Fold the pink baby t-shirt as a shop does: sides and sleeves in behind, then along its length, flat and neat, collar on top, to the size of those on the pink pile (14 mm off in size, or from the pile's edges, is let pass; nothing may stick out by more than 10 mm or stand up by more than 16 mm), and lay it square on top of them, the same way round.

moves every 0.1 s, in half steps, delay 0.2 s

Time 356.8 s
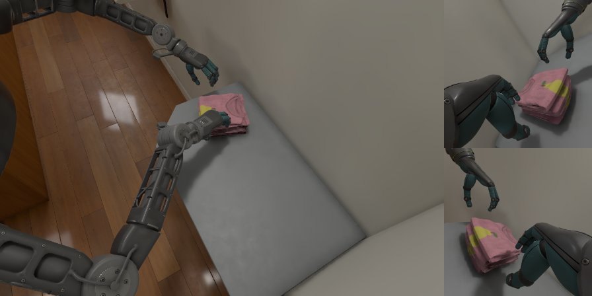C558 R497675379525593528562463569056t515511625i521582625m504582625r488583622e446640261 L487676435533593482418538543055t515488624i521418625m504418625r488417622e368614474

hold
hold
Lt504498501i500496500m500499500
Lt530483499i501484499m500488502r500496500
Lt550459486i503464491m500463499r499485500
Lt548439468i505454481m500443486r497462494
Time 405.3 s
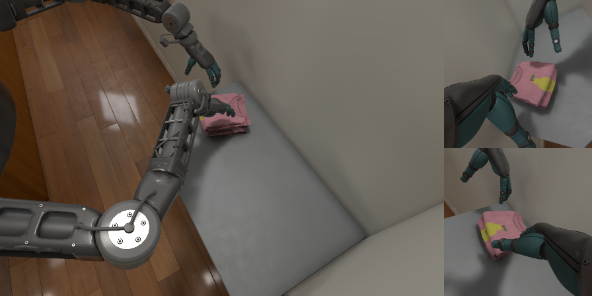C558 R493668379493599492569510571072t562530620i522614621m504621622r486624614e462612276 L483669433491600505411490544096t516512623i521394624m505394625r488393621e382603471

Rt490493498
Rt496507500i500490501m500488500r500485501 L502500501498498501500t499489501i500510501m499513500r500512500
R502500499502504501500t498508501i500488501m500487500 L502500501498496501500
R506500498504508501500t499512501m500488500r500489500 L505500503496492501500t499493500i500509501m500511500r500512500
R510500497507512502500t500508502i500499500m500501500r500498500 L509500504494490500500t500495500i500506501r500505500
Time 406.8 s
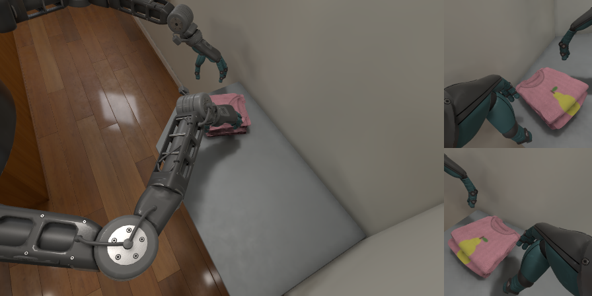C558 R502669380489597520591502541077t515500624i521592625m504592625r488592622e460618271 L492670436496597477400498509073t515497625i521409626m504409626r488407622e383607470

R517512502513522503500 L518510506487480497500
R517512502511518501500 L516512504487482499500
R515512500511516501500 L513512503489484499500
R513512501509514502500 L515512500491484498500
R513514501507512502500 L513514501494486500500
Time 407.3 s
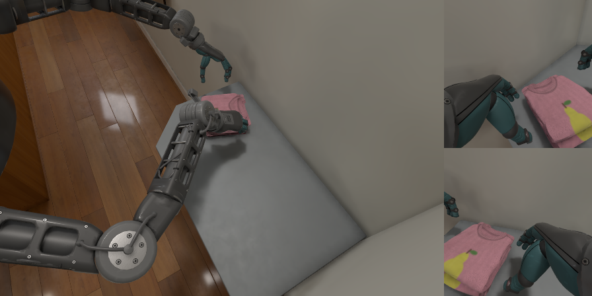C558 R507672380491594534598501522076t515502624i521592625m504592625r488592622e458623271 L497673437503593464401499488074t515498625i521409626m504408625r488407622e384610468

R511514503507510502500 L511514501494490500500e511500495
R511514503504508501500 L510514499496494499500e511498495
R509514504 L510514497498496499500e509506494
R507514504502502499500 L508516498
R507518502 L507518496
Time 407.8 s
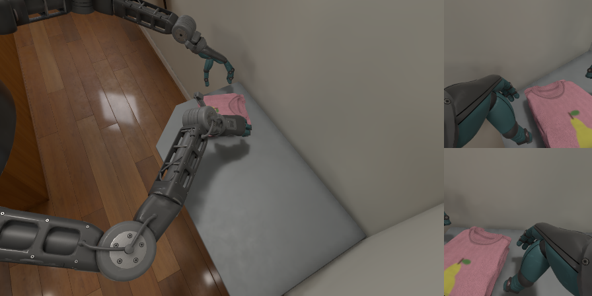C558 R511675381493591541599502512076t515502624i521592625m504592625r488592622e456626272 L500676436508591459403498478074t515498625i521409626m504408625r488407622e386611467

R505520505 L507520496
R503522505 L507522496
R503522505e501502510 L505522495
R503520503 L503520495
R503514503 L503516495
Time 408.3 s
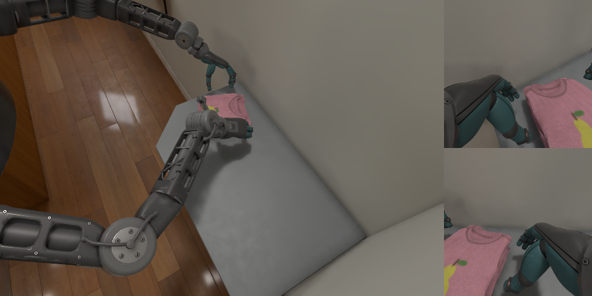C558 R512680382494591542599502511076t515502624i521592625m504592625r488592622e456628275 L503681435508591459403498477074t515498625i521409626m504408625r488407622e388614465

R501512504 L503510495
R500508506 L503508495
R500506506 L501506496
R499504504 L501504496
R499504502 L501504498
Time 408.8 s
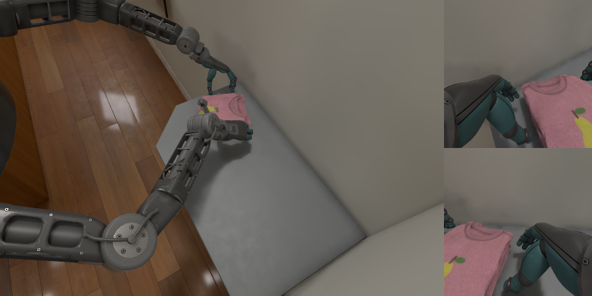C558 R513684383494591542599502511076t515502624i521592625m504592625r488592622e455629276 L503685434508591459403498477074t515498625i521409626m504408625r488407622e390616463

hold
R501502502 L499502498
hold
hold
hold
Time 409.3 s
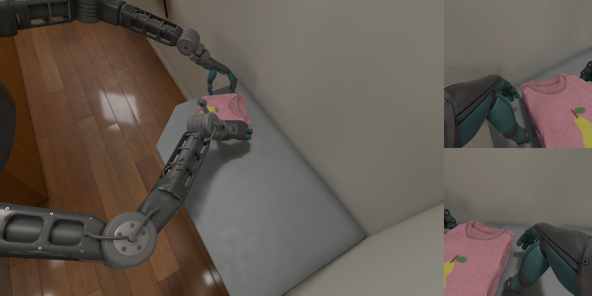C558 R513685384494591542599502511076t515502624i521592625m504592625r488592622e455629277 L503686433508591459403498477074t515498625i521409626m504408625r488407622e390616463

hold
R499500502 L501498498
R499498504
R500498506 L501498496
R500498508 L501500496
R498500509 L500500494
R498500507 L500500494
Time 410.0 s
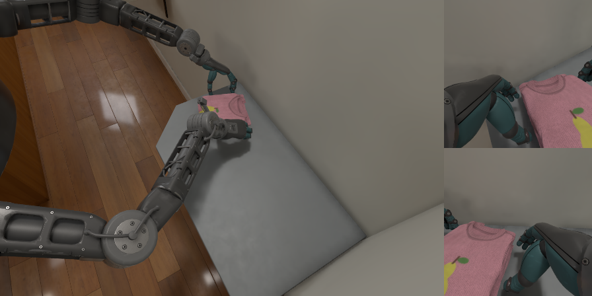C558 R513685385494591542599502511076t515502624i521592625m504592625r488592622e455629278 L504686433508591459403498477074t515498625i521409626m504408625r488407622e390616463

R497500505 L500498494
R495500505 L498500494
R495500505 L497500495
R495500505 L497500495
R495500505 L497500495t500499500i500501500m500501500r500506500
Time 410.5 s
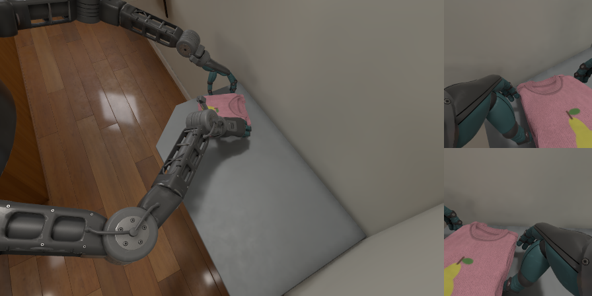C558 R512685387494591542599502511076t515502624i521592625m504592625r488592622e455629280 L503686431508591459403498477074t515498625i521409626m504408625r488407622e390616463

R495500503 L497500497t500494500i500504500m500502500
L498500499t501491500i500505500m500503500
R496500501 L498500499i500504500m500503500r500503500
L498500499i500503500m500504500r500504500
Lt500499500i500503500m500504500r500505500
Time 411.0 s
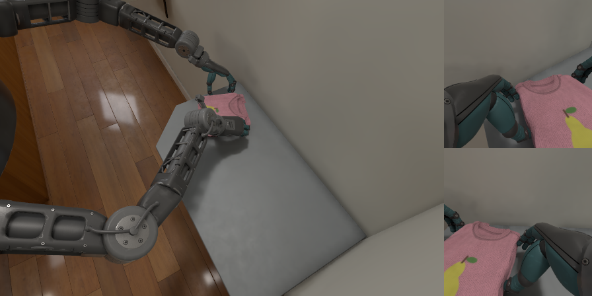C558 R511685388494591542599502511075t515502624i521592625m504592625r488592622e455630280 L503686430508591459403498477067t515493625i521412626m504410625r488413622e390616463

Lm500504500r500505500
Li500502500r500504500
Lt500501500m500502500r500503500
Ri500499500r500496500
Rt500510500i500494500m500497500r500494500 L501500502t500502500i500499500m500499500r499498500
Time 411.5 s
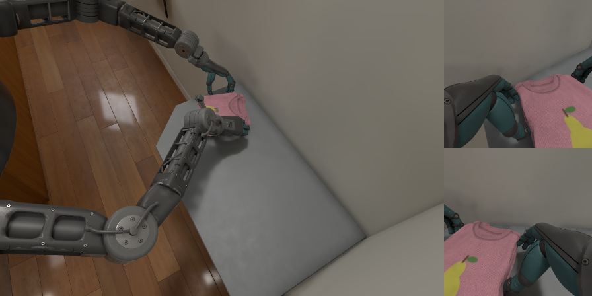C558 R510685388494591542599502511075t515502624i521592625m504592625r488592622e455630280 L502686430508591459403498477058t516489625i521416626m504415625r488419622e390616463

R501500496t501520500i500488501m500494500 L499500504t499504500i500496500m500497500r499493500
R504500491t501525498i499485500m500491500r500496500 L500500508t499506500i500494500m500495500r500490500
R505500488t501516498m500492499r500494500 L501500512
R507500488i500492499m500491500r500489500 L504500514
R507500488t499485501i501506500m500500501r500499500 L507500511
R510500491t499478501i501514500m500508500r500509500 L512500507
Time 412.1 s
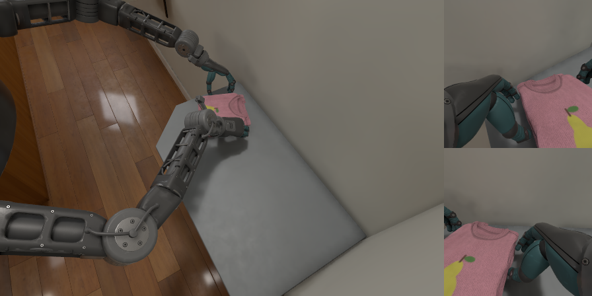C558 R511685387494591542599502511044t516523624i521578626m504585625r488586622e455630279 L502686431508591459403498477067t515494625i521412626m504412625r487413622e389616463

R513500494t499481501m500509500 L516500506
R518498499m500506500 L519498507
R521498503 L518498506
R522498505 L518500506
R519500503 L518500504
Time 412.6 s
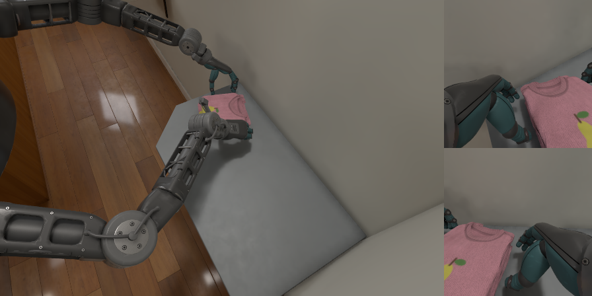C558 R514684384494591542599502511068t515506624i521589625m504589625r488589622e455629278 L506686434508591459403498477070t514496625i521411626m504411625r488411622e392617461

R518500504e504490514 L517500502
R516500506e504490515 L517500502
R512500507 L515500500
R510502506 L510500499500498500500
R507500502 L508500498
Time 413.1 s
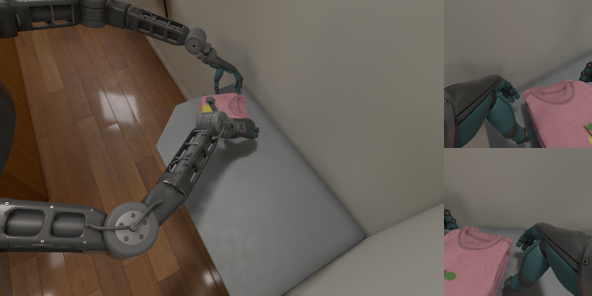C558 R519684386494591542599502511070t515505624i521589625m504589625r488590622e456627282 L510686435508591459403498477070t514496625i521411626m504411625r488411622e396617458

R505498503 L506500498500500500500
hold
hold
hold
Rt500506500i500494500m500495500r500495500 Lt501498500i500504500m500505500r500505500
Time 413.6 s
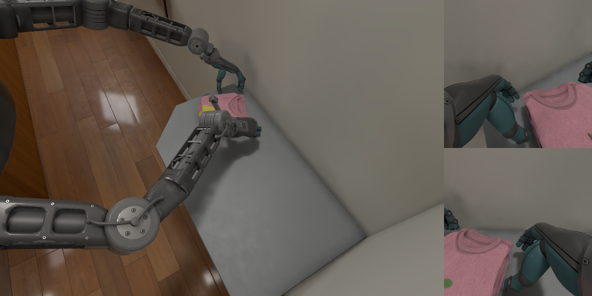C558 R521684387494591542599502511070t515505624i521589625m504589625r488590622e456627284 L512686434508591458403498477070t514496625i521411626m504411625r488411622e397618456

hold
Rt500506500i500494500m500495500r500495500 Li500504500m500505500r500505500
Rt500504500m500499500r500497500 Lt500498500i500504500m500503500r500503500
Rt500511499i499494500m500497499 Lt500498500
Rt500503500i500498500m500498500 Lt500497500
Rt500498500i500501500m500499500
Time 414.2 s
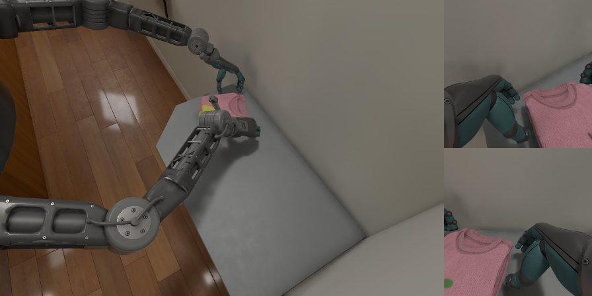C558 R521684387494591542599502511057t515511624i521582625m504584625r488584622e456627284 L512686434508591458403498477063t515494625i521416626m504417625r488416622e397618456

Lt500497500
Lt500501500
Lt500495500i500504500m500502500
Rt500499500 Lt500498500i501500500m499500500
R499500502 L501500498t500493500i500504500m500502500
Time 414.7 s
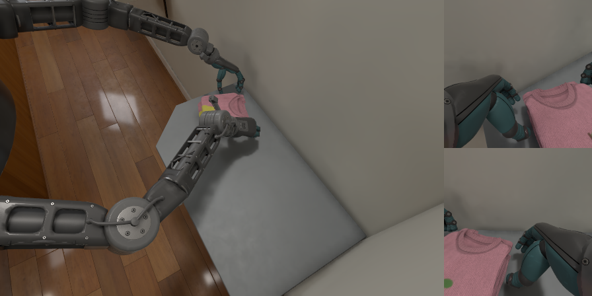C558 R521684387494591542599502511055t515512624i521582625m504582625r488583622e456627284 L512686434508591458403498477058t515491625i521418626m504418625r488417622e397618456

R499500504 L501500496t500500499i500498500m500499500
R498500507 L501500496
R498500507 L501500496
R498500507 L500500494
R497500505 L498498492
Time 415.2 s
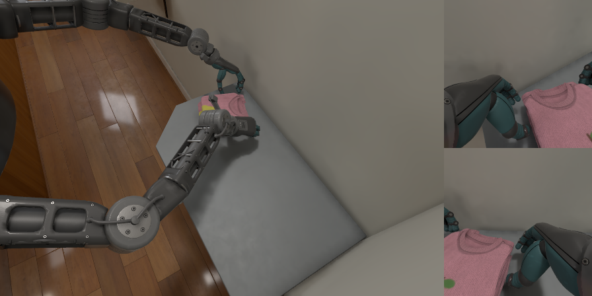C558 R520684388494591542599502511056t515512624i521582625m504582625r488583622e456627285 L512686434508591458403498477055t515488624i521418626m504418625r488417622e397618456

R497500505 L498498492
R496500507 L498500494
R496500507 L498502494
R495500505 L498500494
R493500504 L495500495e497494505
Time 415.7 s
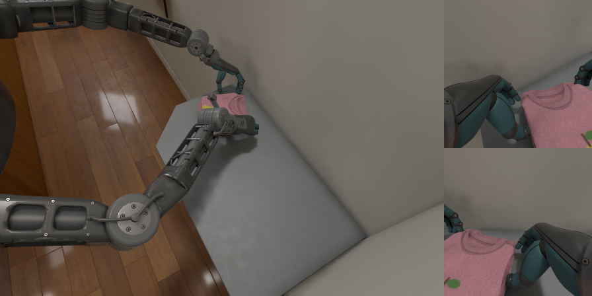C558 R520684389494591542599502511056t515512624i521582625m504582625r488583622e456627286 L512685432508591459403498477056t515488624i521418626m504418625r488417622e397618456

R490500503 L491500496e496488509
R488500501 L487500497e492494510
R487502497 L485502498
R484502496 L484502496
R484502496 L485502498
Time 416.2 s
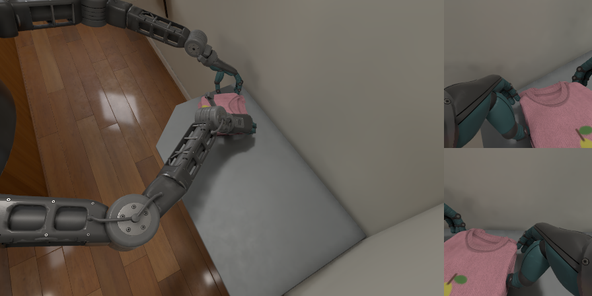C558 R517684390494591542599502511056t515512624i521582625m504582625r488583622e456628286 L510685431508591459403498477056t515488624i521418626m504418625r488417622e396616458

R484502496 L485500498
R483502498 L485500498
R483502498 L485500498
R483500498 L485500498
R485500498i500498500 L485500498
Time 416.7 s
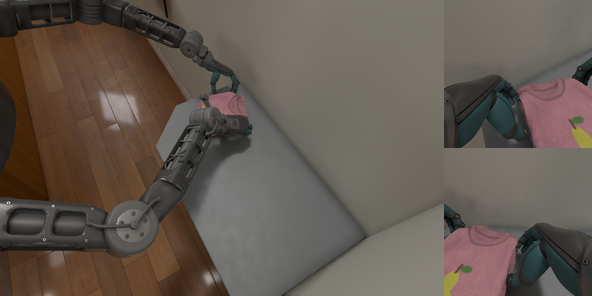C558 R514684389494591542599501511056t515512624i521584625m504582625r488583622e455629283 L506686430508591459403498477056t515488624i521418626m504418625r488417622e393616461

R485502498 L484502496
R485502498i499498500 L487502497
R485502498 L484500496
R484502496 L482500496i500502500
R482500496e502498493 L482502496
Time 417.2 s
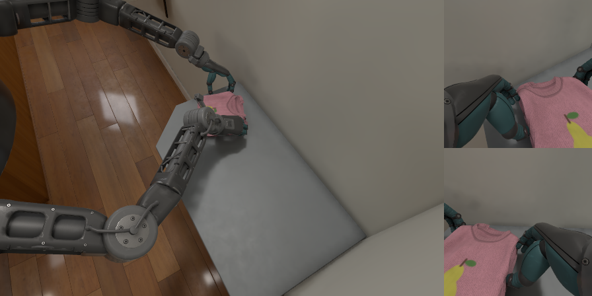C558 R510684388494591542599501511056t515512624i521583625m504582625r488583622e455630281 L503686430509591459403498476056t515488624i521416626m504418625r488417622e390615463

R483500498e502496493 L485502498i500501500
R485500498 L487500497
R485502498i501498500 L485500498
R485502498 L484500496
R487500499i501499501 L489500497
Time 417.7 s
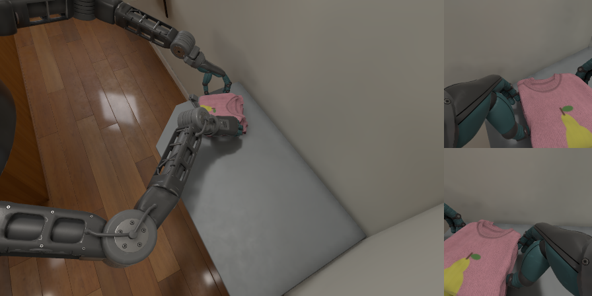C558 R506684388494591542599501511056t515512624i520582625m504582625r488583622e455630278 L499686429508591459403498477055t515488624i521418626m504418625r488417622e387615465

R489500499 L491500498
R491500498 L494500500
hold
Ri500498499 L498500501
hold
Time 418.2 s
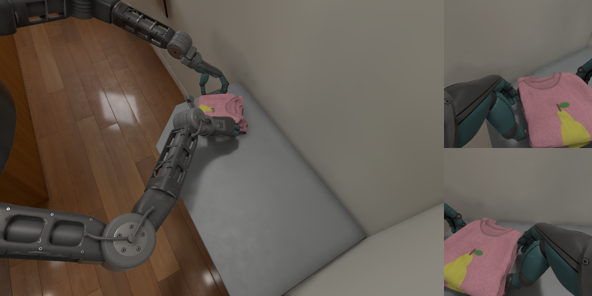C558 R503684387494591542599501511056t515512624i521582626m504582625r488583622e454631277 L496686428508591459403498477055t515488624i521418626m504418625r488417622e385615467

R498502501
R498500501i499500500
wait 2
R502500499
R504500501
R506500500
R509500502i500501500
R513500503
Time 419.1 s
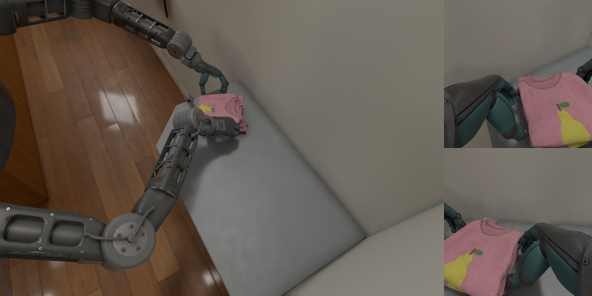C558 R503684387494591542599502511055t515512624i521581625m504582625r488583622e454631277 L496686429508591459403498477055t515488624i521418626m504418625r488417622e384615467

R513500503
R513500503i501501500
R513500503
R516500504i501501500
R515500502i500501500
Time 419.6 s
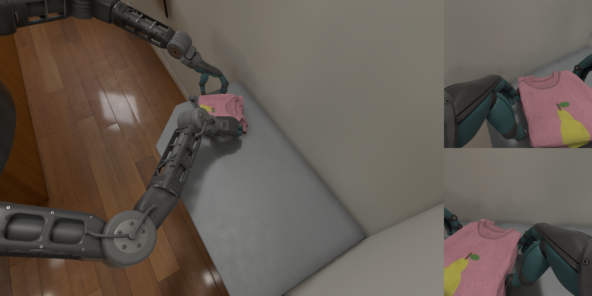C558 R506685387494591542599502511055t515512624i521582625m504582625r488583622e454631278 L496686429508591459403498477055t515488624i521418626m504418625r488417622e384615467

R513500503
R513500503
R513500503i500501500
R513500503
R511500501
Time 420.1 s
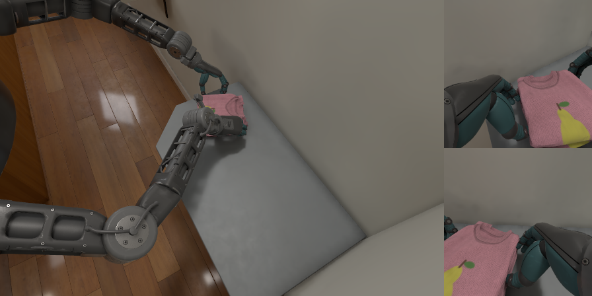C558 R510684388494591542599502511056t515512624i521582625m504582625r488583622e455630281 L496686428508591459403498477055t515488624i521418626m504418625r488417622e384615467

R509500502i500501500
R507500502
R504500501i499500500
R502500499i500499500
hold
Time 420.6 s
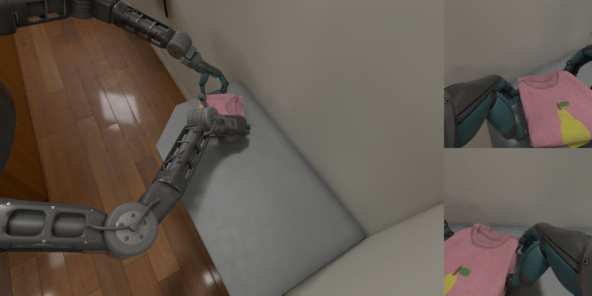C558 R512684389494591542599502511056t515511624i521583625m504582625r488583622e455629282 L496686429508591459403498477055t515488624i521418626m504418625r488417622e384615467

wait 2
R502500501
R504500501 L498500499
R507500502
R509500502i500501500 L496500499
R511500503
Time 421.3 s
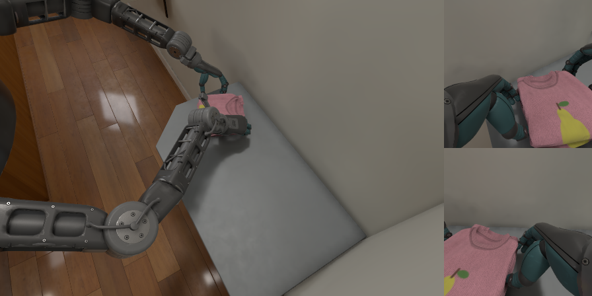C558 R513684389494591542599502511056t515511624i521582625m504582625r488583622e455629283 L496686428508591459403498477055t515488624i521418626m504418625r488417622e384615467

R511500503 L496502501
R511500503 L496502501
R513500501e506490509 L496500499
R513500503 L496500499
R513500503 L496500499e501494502
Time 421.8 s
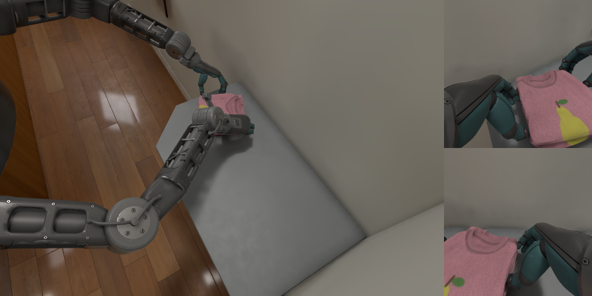C558 R516684390494591542599502511056t515511624i521582625m504582625r488583622e455629284 L495686428508591459403498477055t515488624i521418626m504418625r488417622e384615467

R511500503
R511500501 L496500499
R511500501
R509500502 L498500499
R507500502
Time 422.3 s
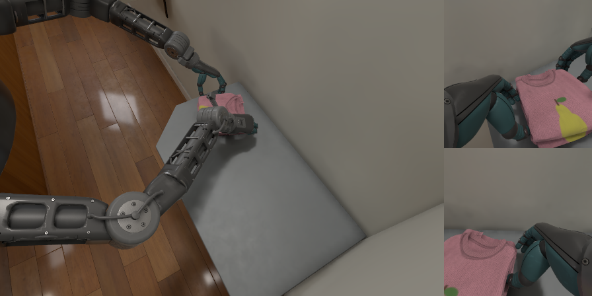C558 R519685390494591542599502511056t515511624i521582625m504582625r488583622e456627287 L494686428508591459403498477055t515488624i521418626m504418625r488417622e383614468

R504500501 L498500501
hold
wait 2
R501500498
R501500496 L499500502
R502500493 L498500507
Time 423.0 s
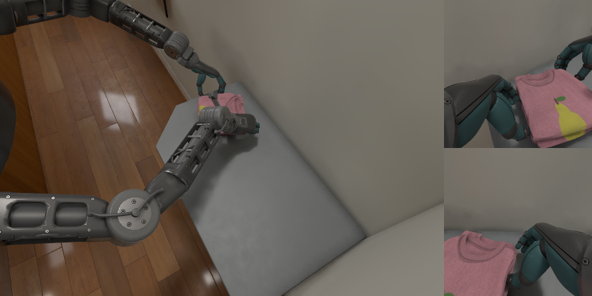C558 R521684390494591542599502511056t515511624i521582625m504582625r488583622e456627288 L493686428508591459403498477055t515488624i521418626m504418625r488417622e383614468

R504500491 L496500509
R503498487 L497498513
R502498485 L500498515
R498496486 L502496514
R496492486 L501492512
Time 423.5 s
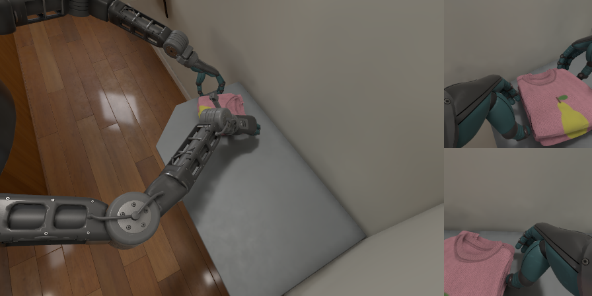C558 R521684388494591542599502511056t515511624i521582625m504582625r488583622e456627286 L493686430508591459403498477055t515488624i521418626m504418625r488417622e382614469

R495482489 L503482512
R493476489 L505474509
R491470490 L508468508
R489470490 L508470506
R488470493 L509470504
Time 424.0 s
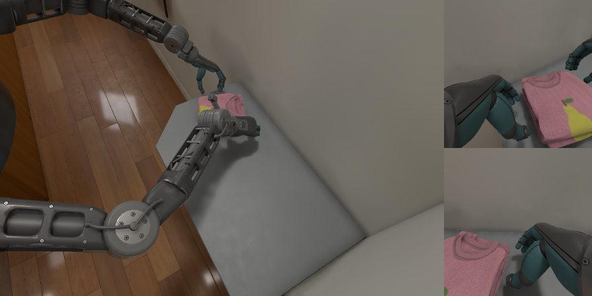C558 R520681385494591542599502511056t515511624i521582625m504582625r488583622e457626281 L493682433508591459403498477055t515488624i521418626m504418625r488417622e381612469

R484470496498500501500 L509470504
R482470496 L511470503502500499500
R483470498498500501500 L513470501
R483470498496498499500e508482492 L514470498504502501500
R482470501 L514470498e514480498
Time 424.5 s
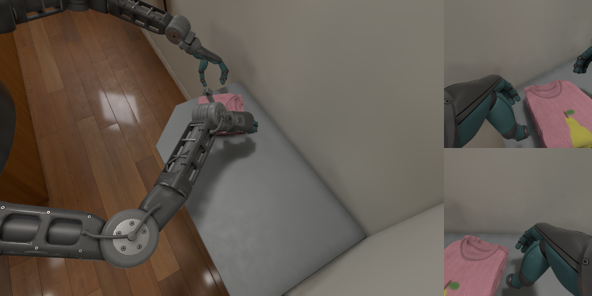C558 R517673383494591541599502511056t515511624i521582625m504582625r488583622e457624277 L496674435508591459403498476055t515488624i521418626m504418625r488417622e382610470

R482472503496500499500 L514472498504502501500e512484497
R482476503 L512474499e510486497
R486480502498498499500 L508482498502500499500e508492498
R490486501 L508486498502500499500
R492490502498500501500 L505490497
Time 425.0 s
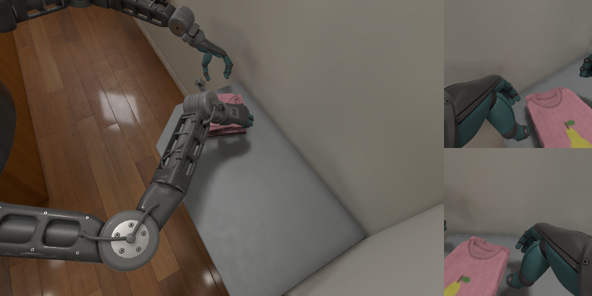C558 R512665383495592538599501511056t515511624i521582625m504582625r488583622e459621275 L499667434507592462402499478055t515488624i521418626m504418625r488417622e385606469

R494494502 L504494499502500499500
L502496499
hold
L500500500
hold
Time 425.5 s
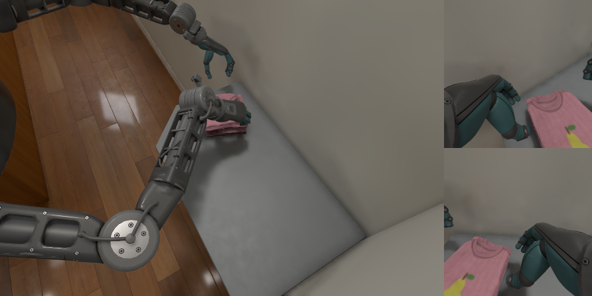C558 R510663384495593537599501512056t515511624i521582625m504582625r488583622e459620275 L501664434508593463403499478055t515488624i521418626m504418625r488417622e386605469

Rt500494500i500506500m500506500r500505500 Lt500506501i500494500m500494500r500495500
R498498501t500482500i500518500m500518500r500515500 L496500501t500518501i500482500m500483500r500485500
R495496497t500479499i500522499m500522500r500523500 L494498500t500521500i500477499m500478500r500477500
R490494494t500483498 L489494499t500516498m500483500
R485492491m500508500r500508499 L483490498
R478488487r500502500 L475486500501500502500t500503499
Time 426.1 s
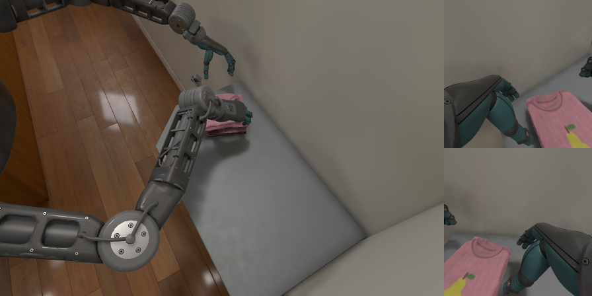C558 R509663383495593537599501512089t515496624i521600626m504599626r488598622e459620275 L500664434508593463403499478088t515505625i521401626m504402626r488402622e385605469

R473486484498500499500m500501500 L471484501502500501500
R470484481 L469482500
R466482482 L465482501
R466482480498498501500 L461482502
R466482480 L463482500
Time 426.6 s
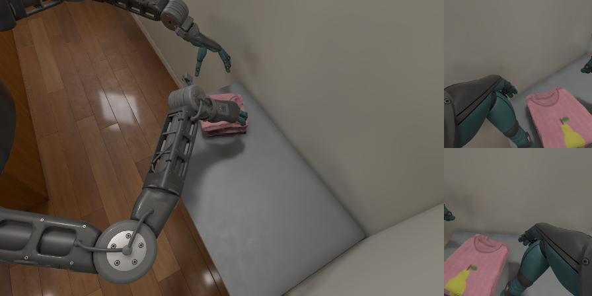C558 R504659380496593536599500511096t515487623i521606624m504606626r487607622e459619270 L494661434507593464403499478096t515512623i521394624m504394626r488393622e379603472

R468480480498500501500e500488477 L463480500502500499500
R466480482e501486479 L465480499502500501500
R468480480498500501500 L463482502
R468482482 L465482501
R471484483498500501500 L467482501
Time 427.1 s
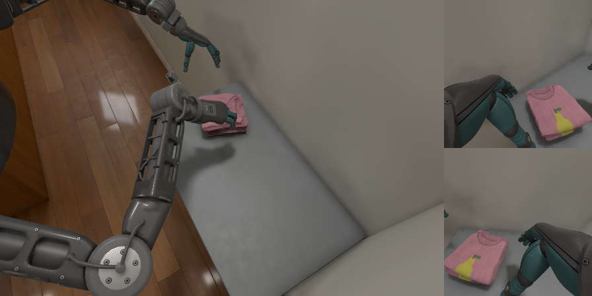C558 R495654374496593535599500512096t515487623i521606624m504606626r488607622e459617264 L484656434507594466403499477096t515512623i521394624m504394626r488393622e370601476

R474486486 L471486499502502499500
R480488489 L477488500
R485490491 L484490500
R490494494 L490494501
R493496496 L494496500
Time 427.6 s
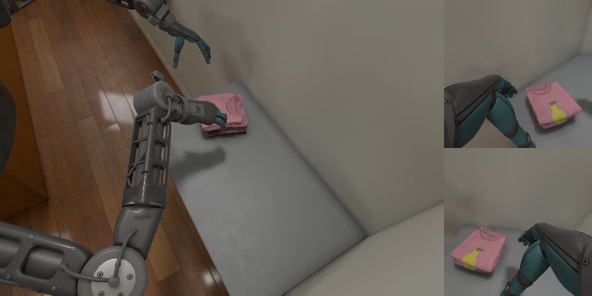C558 R487650370495594534599501512096t515487623i521606624m504606626r488607622e458616259 L475651434507594466402500478096t515512623i521394624m504394626r488393622e363599478

hold
hold
hold
hold
hold
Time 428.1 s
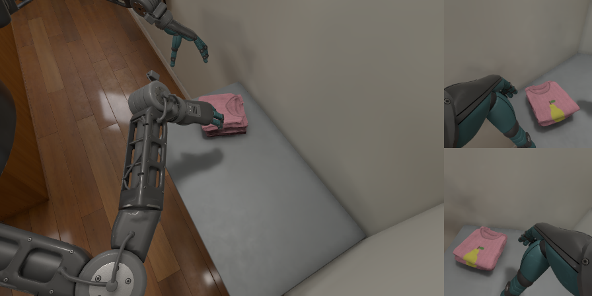C558 R486649369495594534599501512096t515487623i521606624m504606626r488607622e458616258 L474650434507594466402500478096t515512623i521394624m504394626r488393622e361598478

hold
hold
hold
hold
hold
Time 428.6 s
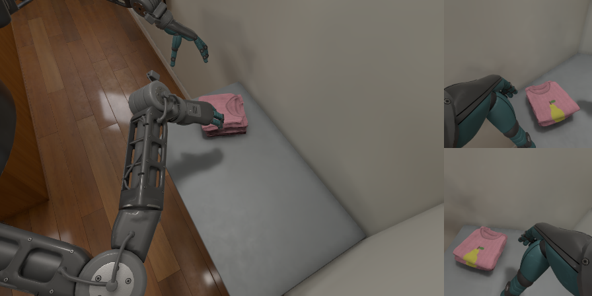C558 R486649369495594534599501512096t515487623i521606624m504606626r488607622e458616259 L474650434507594466402500478096t515512623i521394624m504394626r488393622e361598478

hold
hold
hold
hold
hold
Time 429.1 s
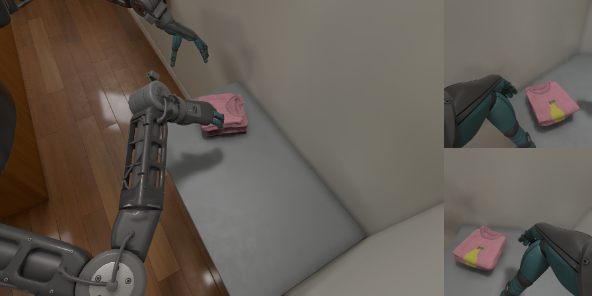C558 R486649369495594534599501512096t515487623i521606624m504606626r488607622e458616259 L474650434507594466402500478096t515512623i521394624m504394626r488393622e361598478

done
